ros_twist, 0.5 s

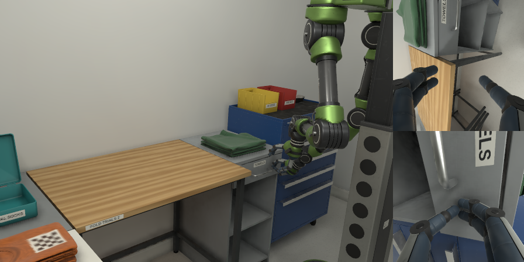R 520 -165 714, 96 -2 -30, 30 -1 96, 0, tips 0 -7 144, 12 7 146, -12 6 146. L 300 127 886, 71 -1 -71, -71 1 -71, 70, tips 0 44 146, 12 -43 147, -12 -43 147. Base. Camera -672 1460 1497, 73 -62 -28, -64 -77 3

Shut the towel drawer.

right_twist: {linear: {x: -0.108, y: -0.004, z: 0.029}, angular: {x: 0.00, y: 0.13, z: 0.00}}
right_gripper: {position: 0.072}
right_thumb: {thumb_x: 0.000, thumb_y: -0.058, thumb_z: -0.002}
right_index: {index_x: 0.000, index_y: 0.055, index_z: -0.003}
right_middle: {middle_x: 0.000, middle_y: 0.058, middle_z: -0.003}
left_twist: {linear: {x: 0.000, y: 0.000, z: 0.000}, angular: {x: 0.00, y: 0.00, z: 0.00}}
left_gripper: {position: 0.070}
left_thumb: {thumb_x: 0.000, thumb_y: 0.000, thumb_z: 0.000}
left_index: {index_x: 0.000, index_y: 0.000, index_z: 0.000}
left_middle: {middle_x: 0.000, middle_y: 0.000, middle_z: 0.000}
cmd_vel: {linear: {x: 0.000, y: 0.000}, angular: {z: 0.000}}
